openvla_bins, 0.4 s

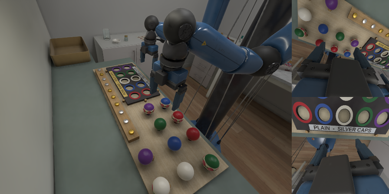R 14 -210 826, -7 74 66, -67 -53 52, 94. L 63 2 458, -7 75 66, -67 -53 52, 94. Base. Camera 511, 7 -75 -66

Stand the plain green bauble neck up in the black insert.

128 128 128 128 128 128 255 130 143 147 121 154 168 203 128 128 128
